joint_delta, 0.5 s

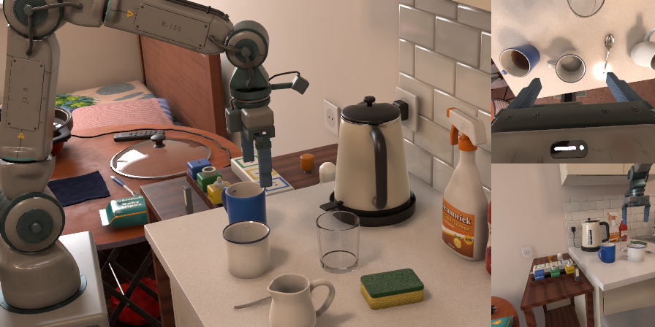R joints -13 7 -29 104 4 69 -18, 469 -101 237, 0 0 -100, 0 -100 0, 110. Torso joints 506. Camera 166 -1399 814, 20 90 -39, 97 -24 -7

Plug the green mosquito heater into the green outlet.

R480493513515495490533500
